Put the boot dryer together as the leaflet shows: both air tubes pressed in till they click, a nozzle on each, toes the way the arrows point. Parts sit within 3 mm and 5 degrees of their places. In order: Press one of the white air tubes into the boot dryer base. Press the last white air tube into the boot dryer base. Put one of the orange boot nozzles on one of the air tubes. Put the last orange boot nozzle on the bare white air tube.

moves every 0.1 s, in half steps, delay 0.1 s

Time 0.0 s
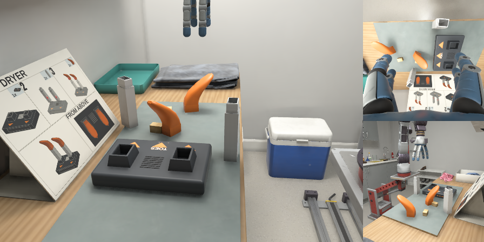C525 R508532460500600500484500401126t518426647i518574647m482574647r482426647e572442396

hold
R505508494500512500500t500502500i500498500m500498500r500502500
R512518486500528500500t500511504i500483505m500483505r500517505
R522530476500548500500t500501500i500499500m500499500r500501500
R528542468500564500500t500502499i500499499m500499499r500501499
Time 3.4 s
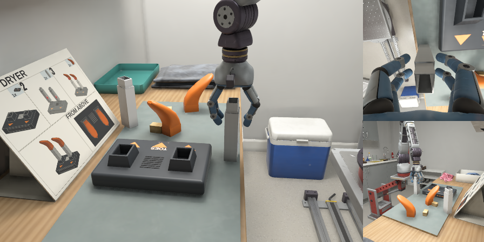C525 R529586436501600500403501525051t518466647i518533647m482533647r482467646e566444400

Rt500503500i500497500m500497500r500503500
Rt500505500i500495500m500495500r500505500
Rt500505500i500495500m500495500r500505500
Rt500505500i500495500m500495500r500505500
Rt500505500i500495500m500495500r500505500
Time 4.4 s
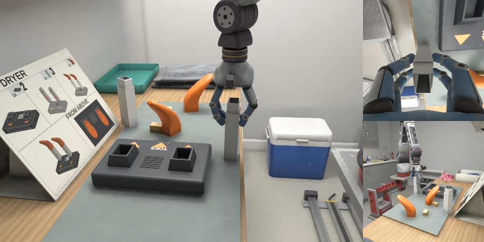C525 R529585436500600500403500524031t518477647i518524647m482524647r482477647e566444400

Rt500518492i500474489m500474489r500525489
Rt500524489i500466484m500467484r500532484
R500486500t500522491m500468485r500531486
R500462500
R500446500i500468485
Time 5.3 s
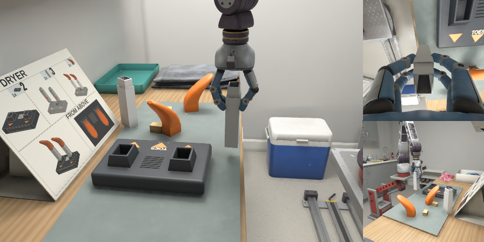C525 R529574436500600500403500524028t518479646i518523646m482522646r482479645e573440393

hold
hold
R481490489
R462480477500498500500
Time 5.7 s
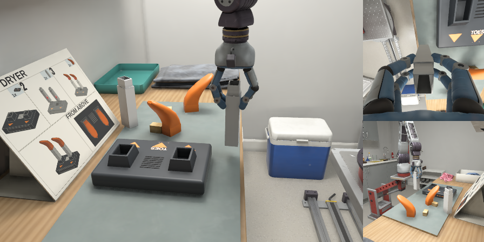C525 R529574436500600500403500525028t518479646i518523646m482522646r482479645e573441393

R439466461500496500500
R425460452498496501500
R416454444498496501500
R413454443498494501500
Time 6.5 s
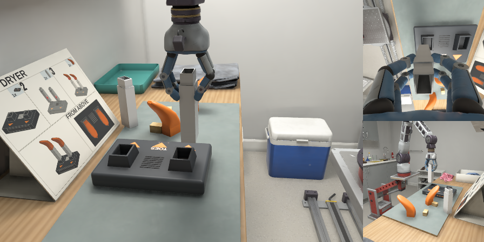C525 R499560417501600499402501519028t518479646i518523646m482522646r482479645e567440384

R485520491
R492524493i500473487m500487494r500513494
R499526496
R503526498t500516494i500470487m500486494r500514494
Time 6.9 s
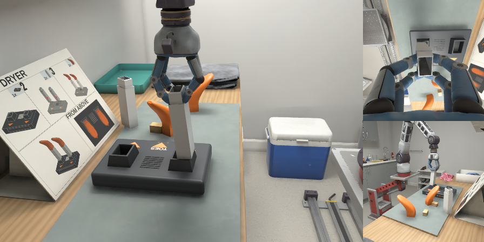C525 R495561415500600499402500519018t519486643i518519645m482506640r482495639e564441384

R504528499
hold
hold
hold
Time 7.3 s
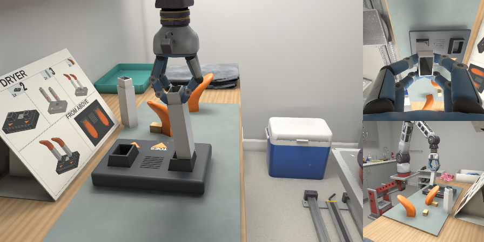C525 R495561415500600499402500519019t519486643i518521645m482506640r482496640e564442385

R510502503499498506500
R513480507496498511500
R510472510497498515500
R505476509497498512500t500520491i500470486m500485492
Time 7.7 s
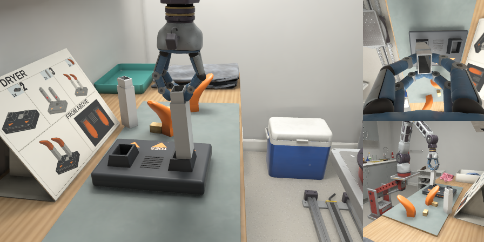C525 R496559416495600497402495518020t519483645i518519646m482506641r482495641e567441384

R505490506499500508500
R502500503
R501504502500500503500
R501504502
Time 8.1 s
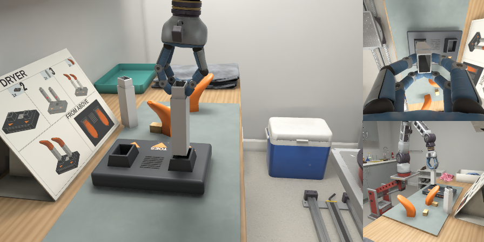C525 R497557416490599496402490518021t519483645i518520646m482506641r482495641e571439383

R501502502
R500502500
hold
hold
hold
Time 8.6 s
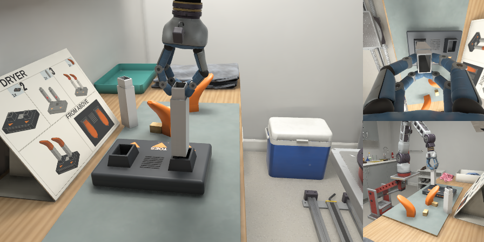C525 R497558417489599496402490518022t519483645i518520646m482506641r482495641e571439384

R500506500500500497500
R500514500501502494500i500470487
R498522501
R500524500
R500526500
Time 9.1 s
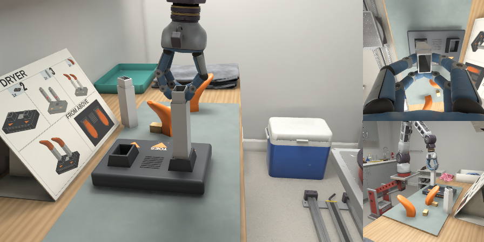C525 R497560417491600496402492519022t519483645i518521646m482506641r482495641e568440385

R500528500t500522489i500470486
R500530500
R500528500
R500518500
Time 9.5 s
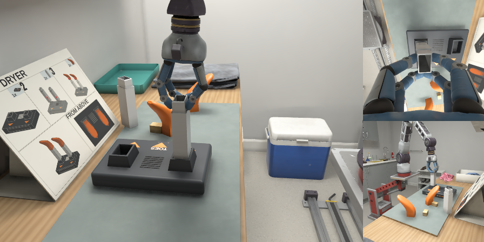C525 R497566417491600496402492519022t519483645i518521646m482506641r482495641e565442386

Rt500520491
R500514500t500519492i500468485
hold
R502512499
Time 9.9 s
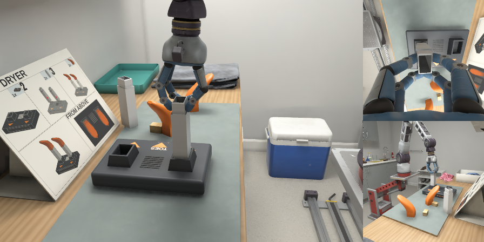C525 R497566417491599496402492519021t519483645i518521645m482506641r482495641e565442387

R502504499
R500496500
R500496500
hold
hold
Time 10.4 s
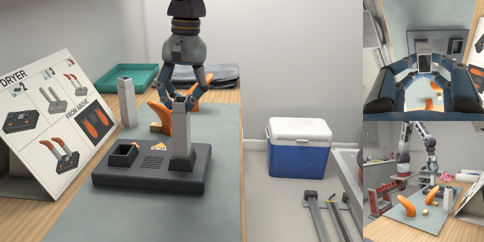C525 R497566417491600496402492519022t519483645i518521646m482506641r482495641e565442386

Rt500510496i500483494m500492496r500508496
Rt500499500i500499500m500499500r500501500
Ri500501500m500501500r500499500
hold
Rt500500499r500499500
Rt500499500i500500499m500501500
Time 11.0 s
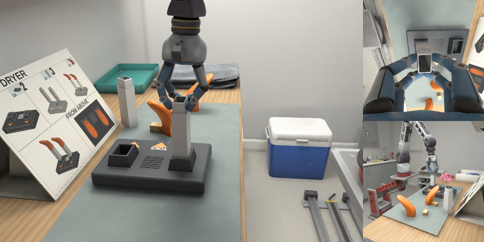C525 R497566417491600496402492519027t519481645i518523646m482507641r482493641e565441386

Rt500495500i500504500m500505501r500495501
Rt500490501i500509500m500516503r500484503
Rt500487501i500512500m500521504r500479504
Rt500490501m500521504r500480504
Ri500505500r500487502
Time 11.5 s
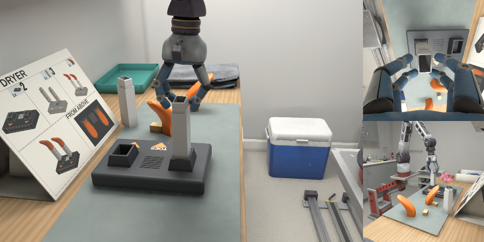C525 R497566417491600496402492519047t519469646i518532646m482523645r482477645e565441386

Ri500501500r500493501
Ri500499500r500496500
hold
R500488500t500498500i500501500m500503500r500496500
R503464500
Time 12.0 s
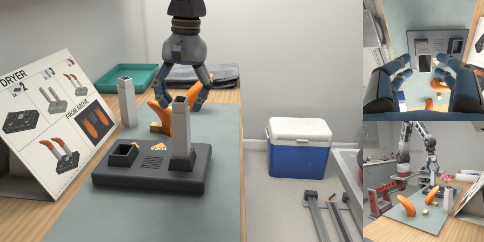C525 R497566417491600496402492519053t519466646i518535646m482533646r482467646e565441386

R489442506500492500500t500497500i500503500m500504500r500496500
R464432512502480499500t500495500i500505500m500505500r500495500
R431450518503466498500t500497500i500503500m500504500r500497500
R404482523505454496500t500496500i500504500m500504500r500497500
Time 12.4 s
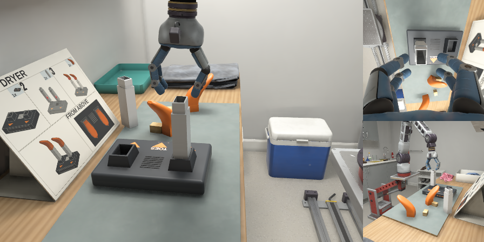C525 R494556418492600496401492512058t519463646i518537646m482537646r482462646e568440385

R387516524506448495500
R386532522505446496500
R387536521505448496500
R387540524505448496500
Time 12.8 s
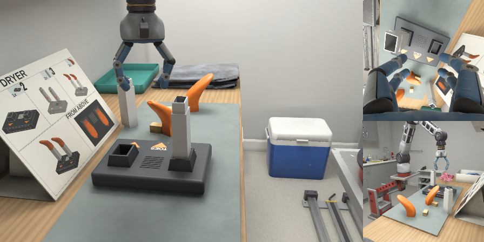C525 R471557423496600497404496473066t519459646i518541646m482540646r482460646e546451392

R390538521503450498500
R399536520503452498500
R415530518502460499500
R436524512502472499500
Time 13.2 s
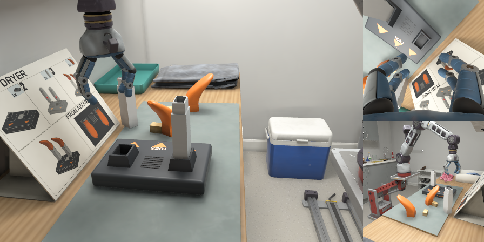C525 R451563427500600499416499445066t519459646i518541646m482540646r482460646e532462396

R462514507501482502500
R484506502501492502500
hold
hold
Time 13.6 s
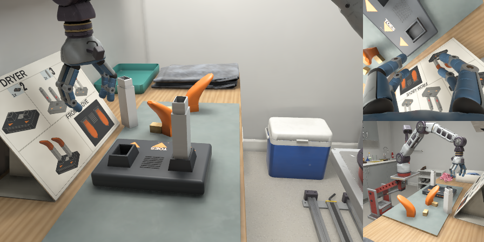C525 R442567429500600500426500433066t519459646i518541646m482540646r482460646e524470398

hold
B500497500
B500488500
B500475500
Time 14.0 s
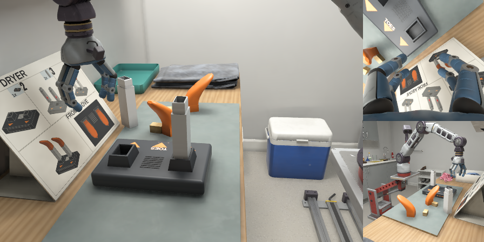C525 R442567429500600500425500433066t519459646i518541646m482540646r482460646e524470398

B500462500
B500450500
B500442500
B500436500
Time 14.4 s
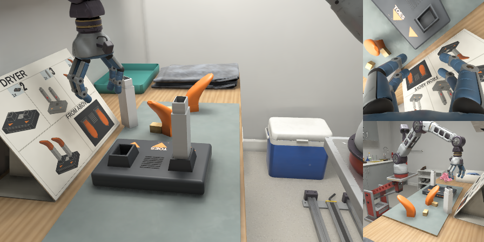C525 R445567446500600500425500433066t519459646i518541646m482540646r482460646e526470411

B500433500
B500433500
B500436500
B500442501
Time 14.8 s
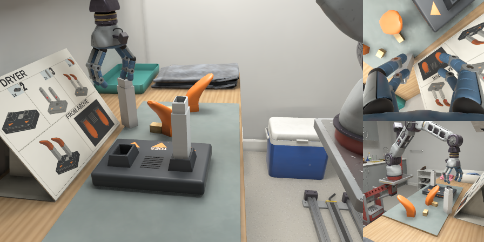C525 R449567473500600500425500433066t519459646i518541646m482540646r482460646e531470438

B500451501
B500462500
B500474500
B500487500
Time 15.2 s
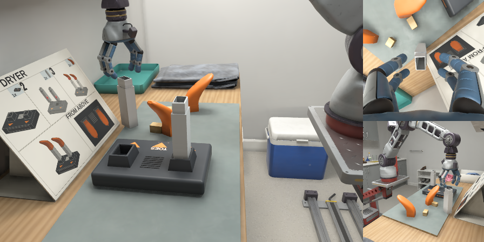C525 R452567492500600499425500433066t519459646i518541646m482540646r482460646e534470461

hold
hold
hold
hold
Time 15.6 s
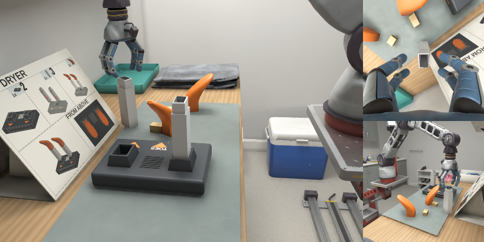C525 R452567493500600500425500433066t519459646i518541646m482540646r482460646e534470462

hold
R500524497t500501500i500499500m500499500r500501500
R500548497t500506500i500492500m500492500r500508500
R500568497t500501500i500498500m500499500r500501500
R502568499t500503500i500497500m500497500r500503500
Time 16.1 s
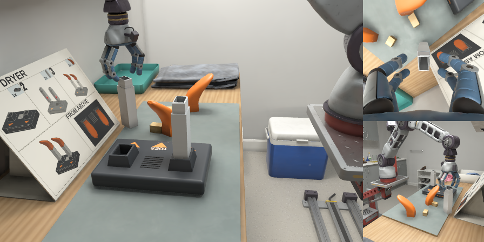C525 R452571492500600500425500433063t519461646i518539646m482539646r482461646e533471462

R499562498t500505500i500497500m500497500r500503500
R500548500t500507499i500491499m500490499r500510499
R500528500t500501500i500499500m500499500r500501500
Rt500501500i500499500m500499500r500500501
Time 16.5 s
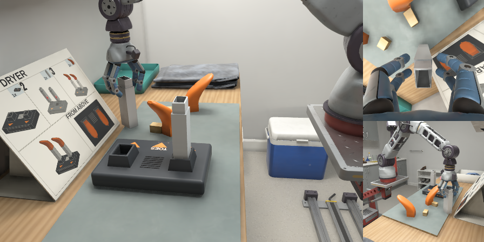C525 R452584492500600500425500433052t519466646i518534646m482534646r482467646e529476463

Ri500501501r500498501
Rm500499500r500502500
R500500500t500504501i500496501m500496501r500505500
Rt500504500i500495500r500505500
Rt500505500i500495500m500495500r500505500
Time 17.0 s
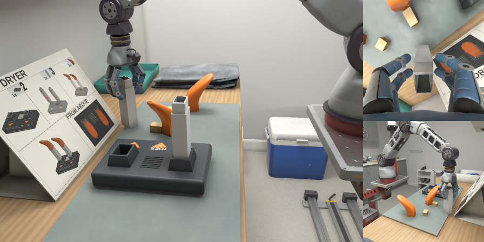C525 R452585492500600500425500433048t519468647i518532647m482532646r482469647e529476463

Rt500506500i500495500m500494500r500505500
Ri500495500m500494500r500505500
Rt500505500i500495500m500495500r500505500
Rt500505500i500495500m500495500r500505500
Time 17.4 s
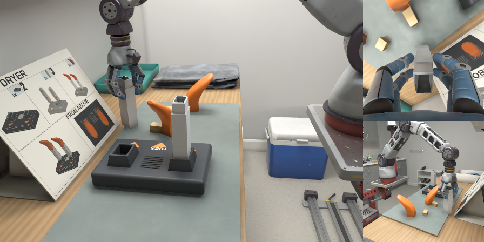C525 R452585492500600500425500433035t519475647i518526647m482525647r482475647e529476463

R500496500t500503500i500495500m500499500r500501500
R500476500t500505499i500492498m500492498r500508498
R500454500t500514494i500480492m500479492r500520492
R500444500t500522491i500469486m500468486r500531486
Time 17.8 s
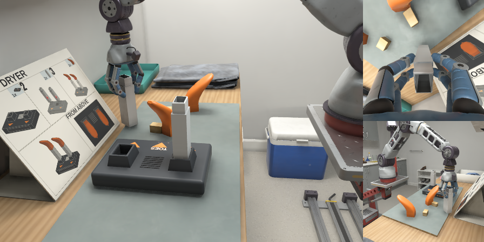C525 R452582492500600500425500433030t519477647i518523647m482523647r482477647e530476463

R500452500t500523490i500468485m500467485r500533485
R500470500r500532485
R500486500
hold
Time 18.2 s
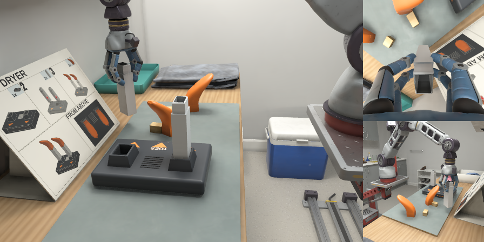C525 R452574492500600500425500433028t519479646i518522646m482522646r482478646e532472462

hold
R502496476500508500500
R504490449500518500500
R508482415500530500500
R511480396500540500500
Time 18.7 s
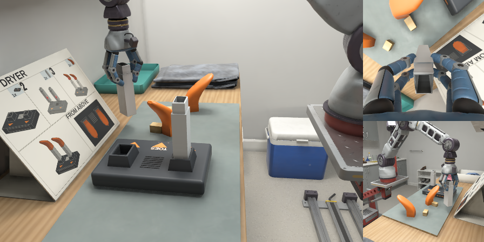C525 R453573487500600500422500438028t519479646i518522646m482522646r482478646e533470460

R512478382500544500500
R512476377500546500500
R512474375498546501500
R512476375498546501500
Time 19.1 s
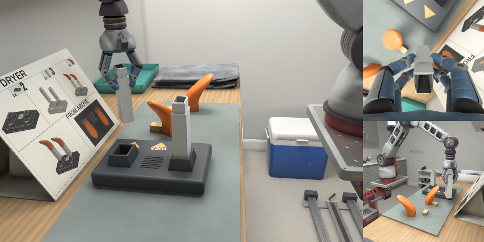C525 R455569465500600500407500463028t519479646i518522646m482522646r482478646e537463448

R513478379498544501500
R513478379497544500500
R512480385497542500500
R511486393499540498500
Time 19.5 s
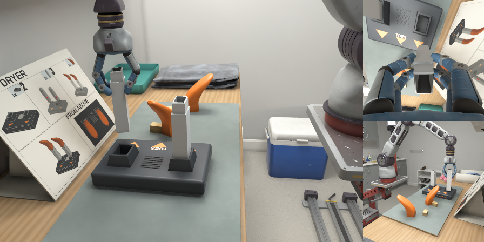C525 R457564440499600500400499494028t519479646i518522646m482522646r482478646e542458436

R507492421500530500500
R504500449498520501500
R503508475498510501500
R502512486499506498500
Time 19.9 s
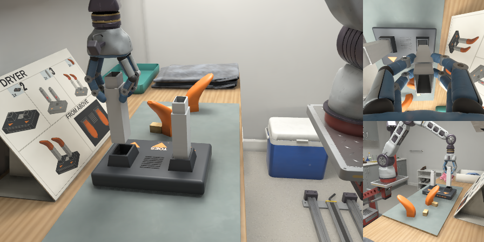C525 R459562423499600500401499517028t519479646i518522646m482522646r482478646e544457429

R501510494
R500506497
R499502498
R500502500
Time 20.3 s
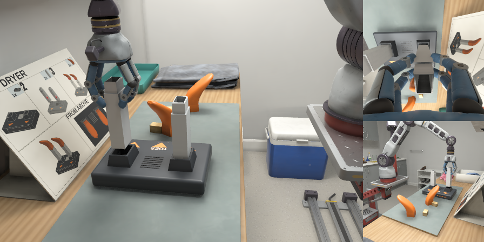C525 R459564421500600499402500519028t519479646i518522646m482522646r482478646e543457428

hold
hold
hold
R500508500
R500518500
